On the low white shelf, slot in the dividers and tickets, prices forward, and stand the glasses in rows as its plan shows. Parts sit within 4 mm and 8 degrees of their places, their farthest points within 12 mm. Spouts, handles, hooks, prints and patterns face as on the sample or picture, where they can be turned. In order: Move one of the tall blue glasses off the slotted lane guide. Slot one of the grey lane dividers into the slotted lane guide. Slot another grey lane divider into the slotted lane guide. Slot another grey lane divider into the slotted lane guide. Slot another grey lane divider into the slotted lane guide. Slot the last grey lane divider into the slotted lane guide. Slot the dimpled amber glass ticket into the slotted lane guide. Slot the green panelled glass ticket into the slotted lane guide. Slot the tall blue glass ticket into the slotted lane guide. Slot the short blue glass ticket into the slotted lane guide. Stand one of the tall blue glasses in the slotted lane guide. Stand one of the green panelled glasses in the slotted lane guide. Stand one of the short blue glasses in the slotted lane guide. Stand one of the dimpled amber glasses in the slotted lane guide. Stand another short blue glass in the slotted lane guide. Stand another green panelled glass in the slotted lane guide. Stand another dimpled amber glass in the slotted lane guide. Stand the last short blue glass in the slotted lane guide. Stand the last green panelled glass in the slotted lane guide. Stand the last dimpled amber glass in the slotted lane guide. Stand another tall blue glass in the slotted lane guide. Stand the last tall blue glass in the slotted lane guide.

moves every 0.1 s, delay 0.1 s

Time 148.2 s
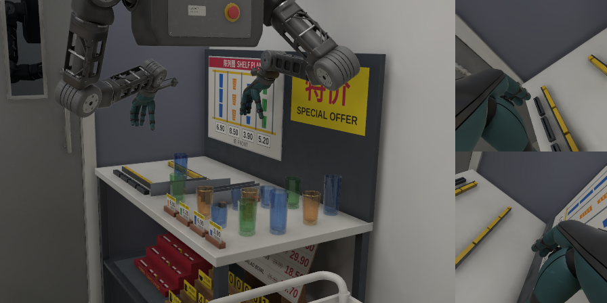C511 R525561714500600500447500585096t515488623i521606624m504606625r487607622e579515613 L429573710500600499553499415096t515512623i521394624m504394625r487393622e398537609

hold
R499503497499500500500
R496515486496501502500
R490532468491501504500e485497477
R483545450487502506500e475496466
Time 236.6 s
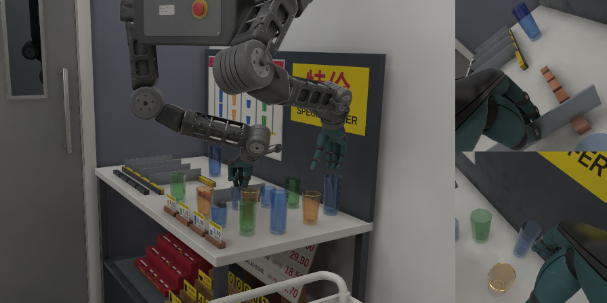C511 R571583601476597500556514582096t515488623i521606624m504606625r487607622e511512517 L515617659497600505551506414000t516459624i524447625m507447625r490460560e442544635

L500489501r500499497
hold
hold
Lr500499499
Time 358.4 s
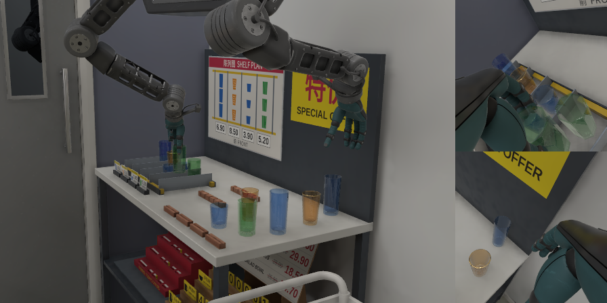C511 R577563580476597503566514574096t515488623i521606624m504606625r487607622e507492503 L459597706503600499514498401047t515485624i524423625m506423625r489457556e391498651

L500516500e508509497
Lt502483497m499508498e503503499
hold
hold
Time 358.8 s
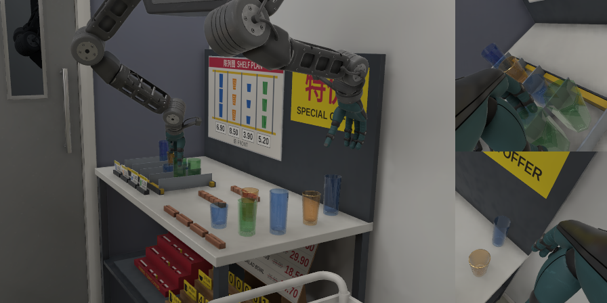C511 R577563580476597503566514574096t515488623i521606624m504606625r487607622e507492503 L459605706503600499514498401047t515485624i524423625m506423625r489457556e395502650

hold
L499502500501499500500
L499505500
L499508500
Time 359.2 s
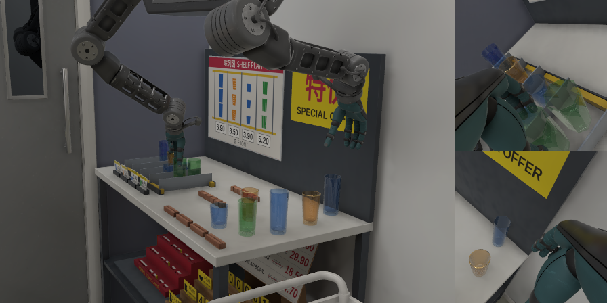C511 R577563580476597503566514574096t515488623i521606624m504606625r487607622e507492503 L459605706503600499514499401047t515485624i524423625m505423625r489457556e395502650

L500507501t501487499i500508499m500506499
Lt500496500i500503500m500502500
L500501500t500501500i500499500m500499500
L500500499t500503500i500496500m500497500
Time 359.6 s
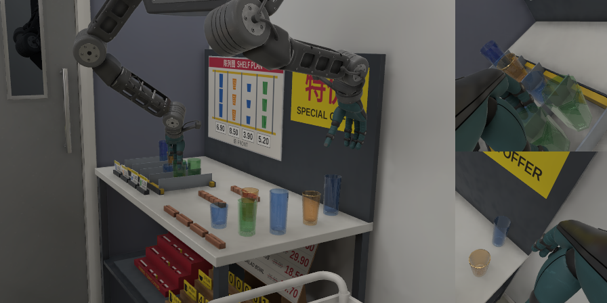C511 R577563580476597503566514574096t515488623i521606624m504606625r487607622e507492503 L458608707503600500515499401048t515486624i524423625m506423625r489457556e397504649

Lt500504500i500495500m500495500
Lt500504500i500495500m500494500r500502504
Lt500502500m500496500r501503506
Li500499500m501498500r501503507
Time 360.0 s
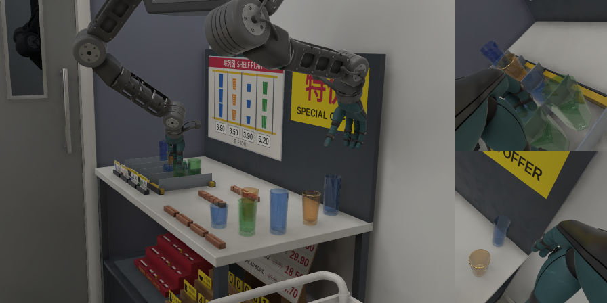C511 R577563580476597503566514574096t515488623i521606624m504606625r487607622e507492503 L458608706503600500515499401057t515490624i524418626m506418625r489458557e397504649

Lr500501506
hold
hold
L501489499r500499501
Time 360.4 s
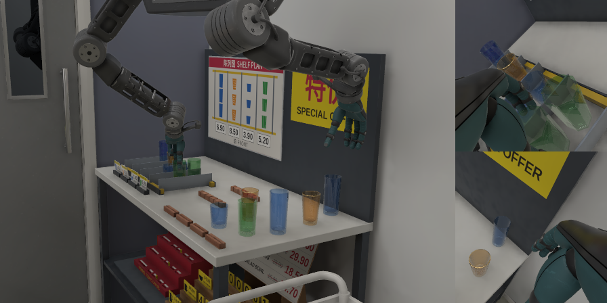C511 R577563580476597503566514574096t515488623i521606624m504606625r487607622e507492503 L458608706503600500515499401059t515490624i524416626m506417625r490460565e397504649

L503478497500501500500t500504500i500495500m500495500
L508473488501505500500
L516476476500509500500t500504500e488488501
L525481463500514500500e491492499
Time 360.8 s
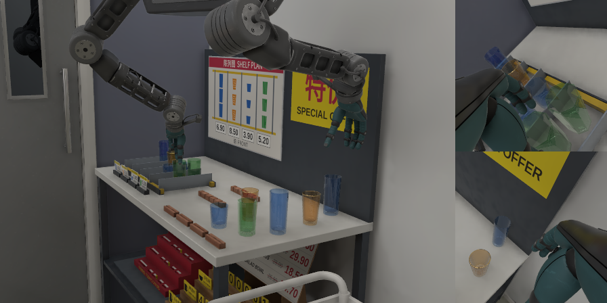C511 R577563580476597503566514574096t515488623i521606624m504606625r487607622e507492503 L460601705503600500512500401065t515493624i524413626m507413625r490460566e393501649

L531485456500517500500e496497496
L533491451500519501500e500502491
L534495449500519501500e504505491
L534497450500519500500e507508491
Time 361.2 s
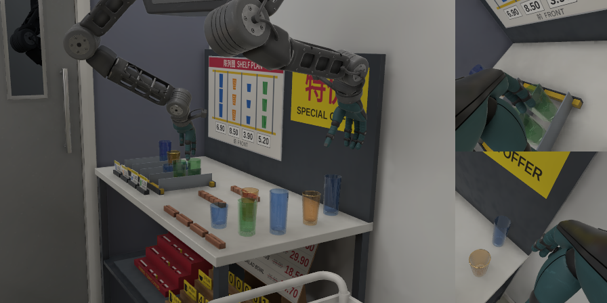C511 R577563580476597503566514574096t515488623i521606624m504606625r487607622e507492503 L471595688502600500490500400068t515495624i524412626m507412625r490460566e391499647

L535498450500519500500e508510490
L534500450500519500500e510511490
L535500450500519500500e512512490
L534501450500519500500e514512490
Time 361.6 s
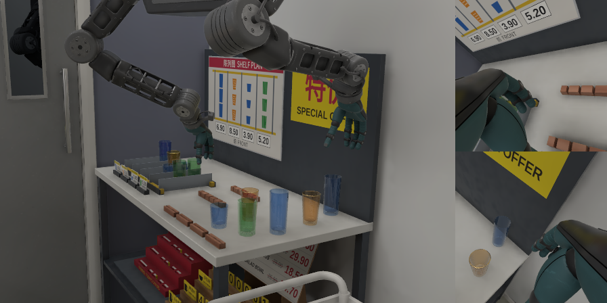C511 R577563580476597503566514574096t515488623i521606624m504606625r487607622e507492503 L485594668501600500465500406068t515495624i524412626m507412625r490460566e395503643

L534501450500519500500e515514490
L534501450500519500500e517514490
L534501450500519500500e519515490
L534502450500519500500
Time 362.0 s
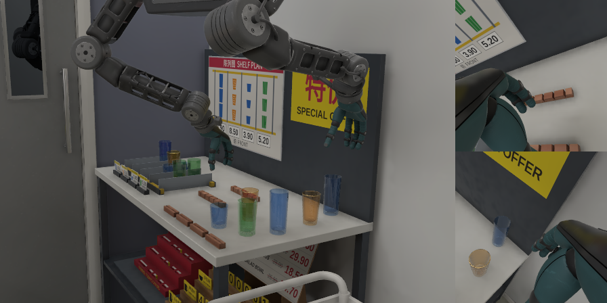C511 R577563580476597503566514574096t515488623i521606624m504606625r487607622e507492503 L498595648501600500442500419068t515495624i524412626m507412625r490460566e401508639

L534504451499519501500
L534505451499519501500
L532507454500518500500
L525511463500514500500
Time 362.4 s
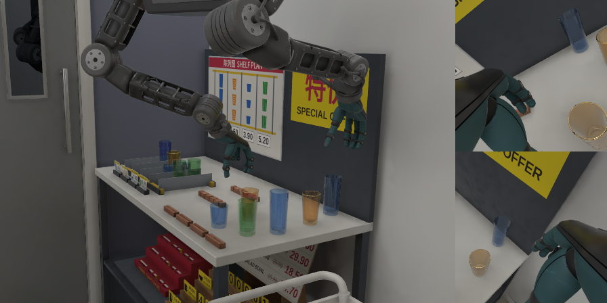C511 R577563580476597503566514574096t515488623i521606624m504606625r487607622e507492503 L512596629500600500422500437068t515495624i524412626m507412625r490460566e410514634

L516512476500509500500e518508498
L508509489499505500500
hold
hold
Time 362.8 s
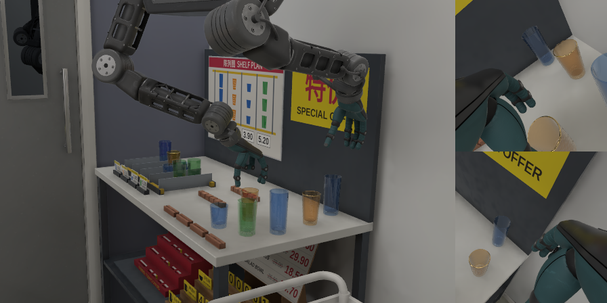C511 R577563580476597503566514574096t515488623i521606624m504606625r487607622e507492503 L520600618500600500414500449068t515495624i524412626m507412625r490460566e418518632

hold
L500509500
L500518500
L500523500
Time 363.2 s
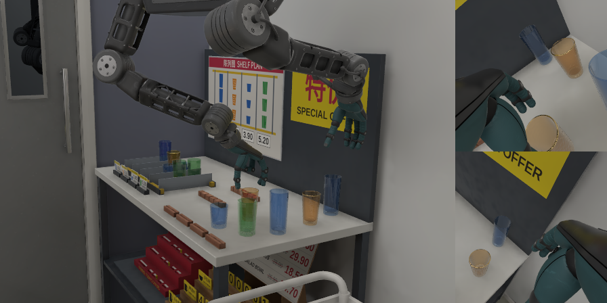C511 R577563580476597503566514574096t515488623i521606624m504606625r487607622e507492503 L519602617500600499414499449068t515495624i524412626m507412625r490460566e418518633

L500521500
L499513500
L500505499
hold
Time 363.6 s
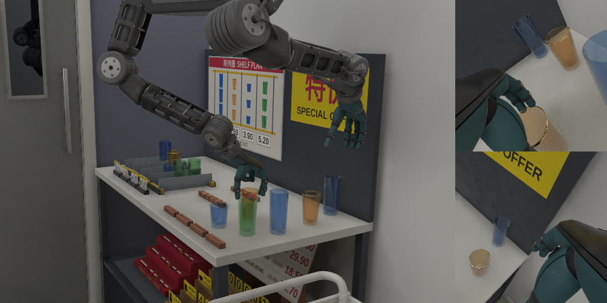C511 R577563580476597503566514574096t515488623i521606624m504606625r487607622e507492503 L520609618500600499414500449068t515495624i524412626m507412625r490460566e421519631

Lt500495500i500504500m500505500
hold
Lt500495500i500504500m500505500
Lt500496500i500505500m500505500
Lt500496500m500505500
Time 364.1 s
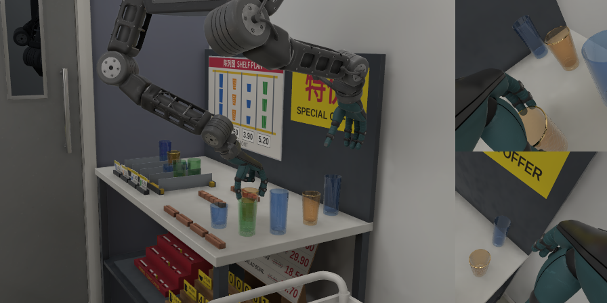C511 R577563580476597503566514574096t515488623i521606624m504606625r487607622e507492503 L520609617500600499414500449059t515490624i524415626m507416625r490460566e421519631

Lt500496500i500505500m500505500
Lt500496500i500505500m500505500
Lt500496500i500505500m500505500
Lt500501500i500506500m499500500
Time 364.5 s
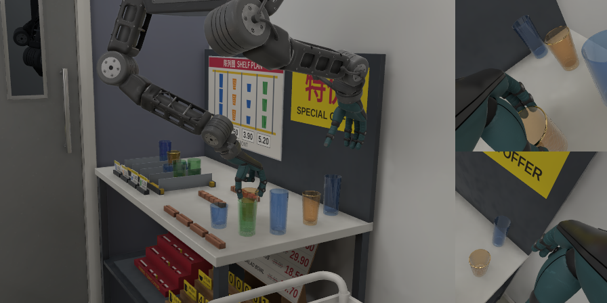C511 R577563580476597503566514574096t515488623i521606624m504606625r487607622e507492503 L520609617500600499414500449049t515486625i524421626m506422625r490460566e421519631

Li500506500m500499500
Lt500496500i500501500m500502500
Lt500487499i499503499m500506499r500500499
Lt501481497i499505498m500509498r500500497
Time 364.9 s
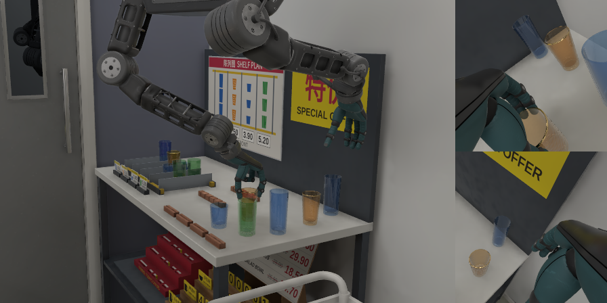C511 R577563580476597503566514574096t515488623i521606624m504606625r487607622e507492503 L520609617500600499414500449048t515488625i524426626m506423625r490460566e421519631

Lt501481497i499508499
L500499500i499510499m500510498r500500497
L500492500r500500497
L500485500i499510498m500510497
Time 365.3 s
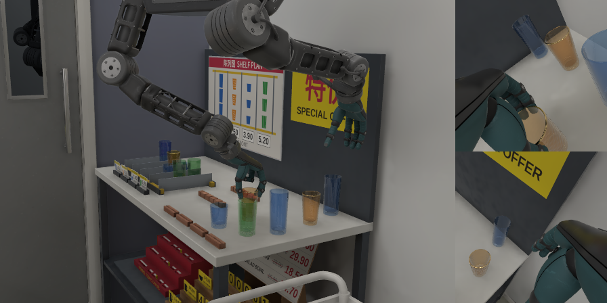C511 R577563580476597503566514574096t515488623i521606624m504606625r487607622e507492503 L520609617500600499414500449045t515484624i524425626m506424625r490460562e421519631

L500481500t501482497r500499497
L500482500
L500488501
Lr500499497
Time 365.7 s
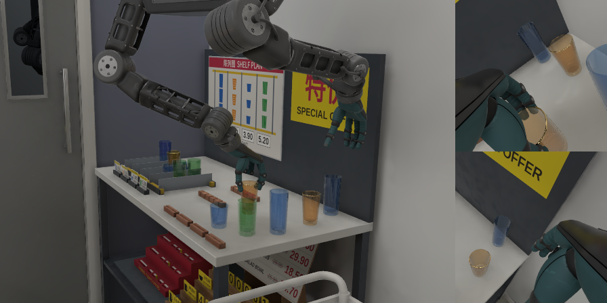C511 R577563580476597503566514574096t515488623i521606624m504606625r487607622e507492503 L520603617500600499414500449044t515485625i524426625m506425625r490459559e419518632

hold
hold
L499489502500499500500
L496477507500498500500
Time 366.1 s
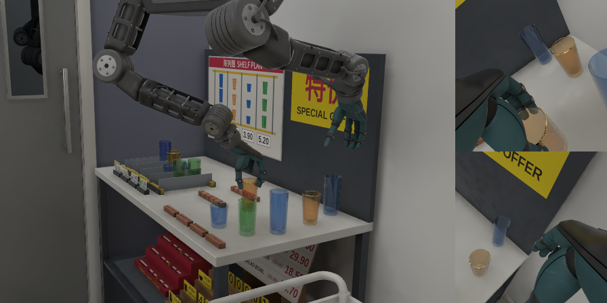C511 R577563580476597503566514574096t515488623i521606624m504606625r487607622e507492503 L519601618500600499414499449044t515485625i524426625m506425625r490458556e418518632

L489469517500495500500e481491511
L481470529500493500500
L475474539500490500500
L471480545500489500500
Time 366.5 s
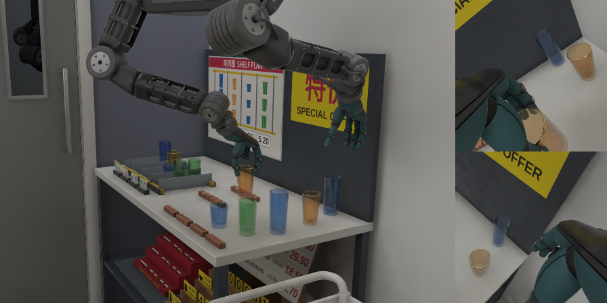C511 R577563580476597503566514574096t515488623i521606624m504606625r487607622e507492503 L516591623500600499417500444044t515484625i524426625m506425625r490458556e412515635

L469486547500488500500
L469490549501487500500e475481521
L468493549501487500500
L468496549500487500500
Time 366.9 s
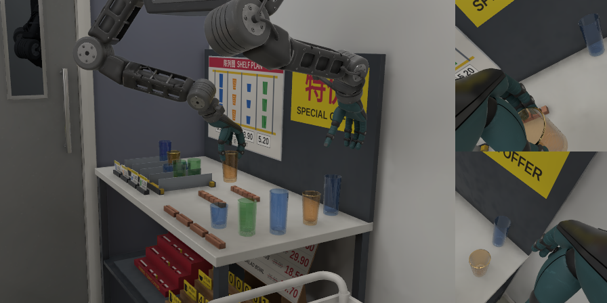C511 R577563580476597503566514574096t515488623i521606624m504606625r487607622e507492503 L504585642500600499427500432044t515484625i524426625m506425625r490458556e400507643

L468497550500487500500
L469498550500487501500
L469498549500487501500e485479521
L468498549500487500500e486478522
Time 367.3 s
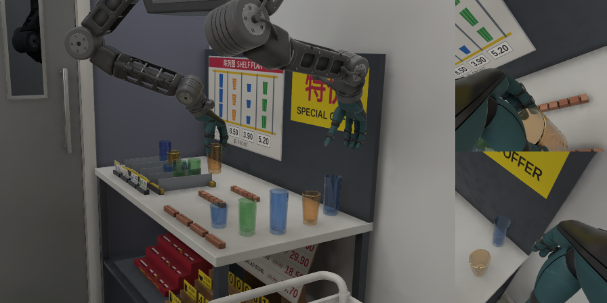C511 R577563580476597503566514574096t515488623i521606624m504606625r487607622e507492503 L491583661500600499440499420044t515484625i524426625m506425625r490458556e392499650

L468497550501487500500e487477521
L468498549501488500500e489477519
L469498549500487500500e491478519
L468498549500487501500e492478518
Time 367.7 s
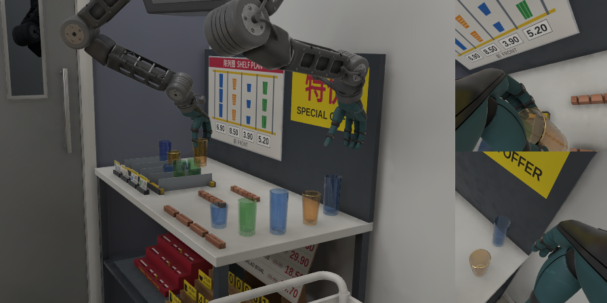C511 R577563580476597503566514574096t515488623i521606624m504606625r487607622e507492503 L478582681500600499455500410044t515484625i524426625m506425625r490458556e387490659

L468498550500487501500e494479518
L468498550501488500500e495479517
L468498549500487500500
L468498549500487500500
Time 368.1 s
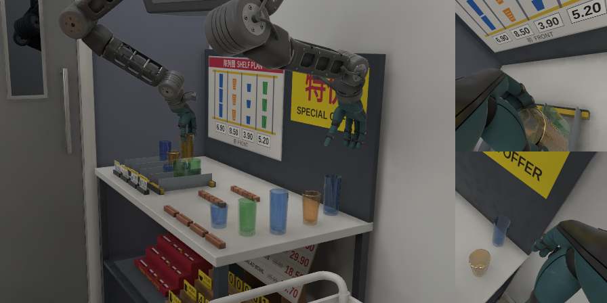C511 R577563580476597503566514574096t515488623i521606624m504606625r487607622e507492503 L465582701500600499472499404044t515484625i524426625m506425625r490458556e384481666

L468500549500487501500
L468502549501488501500e501491512
L469506549501488500500e504497511
L469511549500487500500
